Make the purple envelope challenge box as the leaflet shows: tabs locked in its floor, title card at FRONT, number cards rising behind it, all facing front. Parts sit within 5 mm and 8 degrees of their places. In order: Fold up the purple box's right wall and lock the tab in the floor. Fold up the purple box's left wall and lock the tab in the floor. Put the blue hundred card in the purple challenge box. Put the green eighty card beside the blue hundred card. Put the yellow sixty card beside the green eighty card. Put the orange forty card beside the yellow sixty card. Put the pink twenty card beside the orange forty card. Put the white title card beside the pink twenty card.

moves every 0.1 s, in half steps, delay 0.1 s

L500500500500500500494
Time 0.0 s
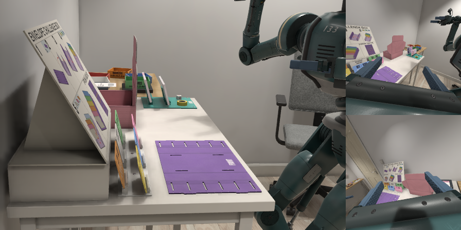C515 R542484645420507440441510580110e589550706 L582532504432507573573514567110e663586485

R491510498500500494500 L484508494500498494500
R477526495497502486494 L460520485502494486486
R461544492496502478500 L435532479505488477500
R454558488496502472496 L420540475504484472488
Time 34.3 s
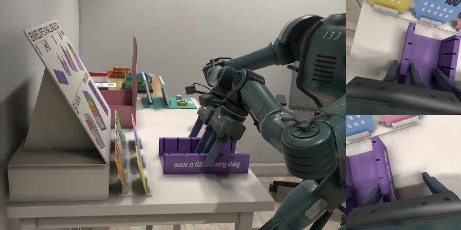C515 R519596528458591496488499599095e541557606 L524591489457590498488497599031e562557419

R505418486492494500489 L479446505508520500497
R500448497497480500500 L468470508501530501500
R496474507501470501494 L462488509499536501500
R495484512503466503500 L461492510499538501500
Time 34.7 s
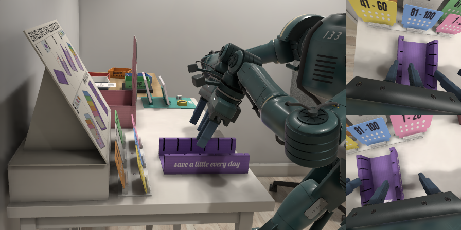C515 R519581526459590488478503598075e539551605 L519581490457590509506493600028e561550415

R495488514504464504494 L461492510497538503500
R495490514504462504500 L461492510496538502500
R495492514504462504494 L461494510497538500497
R496492516506464503500 L461494510499538501500
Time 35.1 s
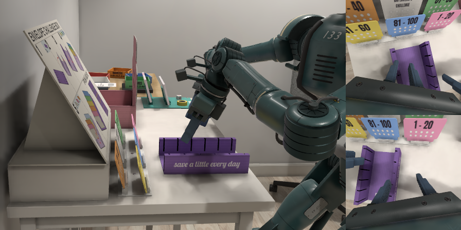C515 R518579529461590480452499588063e541547613 L510579492461590518534496594028e561547415

R496490516506464503494 L462494509497538503500
R495490514504464504500 L464492510496540502500
R495490514504464504494 L464492510496540502500
R496490516506464503500e515480528 L464492510499538501500
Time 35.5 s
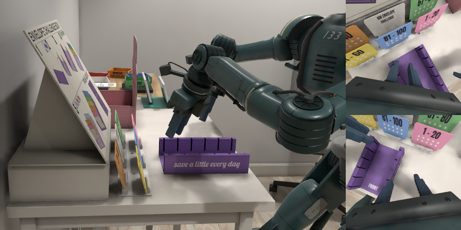C515 R517576532465590473431494572051e545544619 L502577494466590526559499580025e558545417

R496490516506464503495e515480528 L463494507497538500497
R496492516504464504500 L462492509496538502500
R496492516504464504494 L464492510497538503500
R496490516504464504500 L465492509497540503496
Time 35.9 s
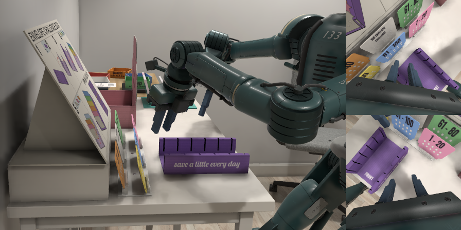C515 R516574536472590468412489547038e549539626 L493575496475591533582501558025e554541423

R496490516506462503494 L463492507497540503500
R495490517506462503500 L462492509496538502500
R496490516504464504494 L465494509496538502500
R496490516504464504500 L466492507497538503500
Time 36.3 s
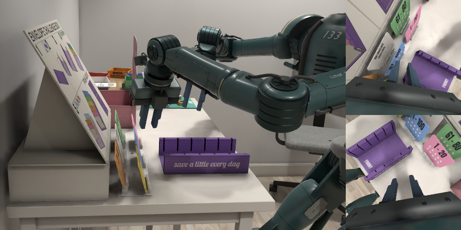C515 R516572539478591465404486524028e551538628 L486574498483592535593504535021e550539428

R496490516506464503495 L469494507499532501500
R495490517506464503500 L476496505499524501497
R496492516503470503497 L486498503499516501500
R499494513503476503500 L494498500
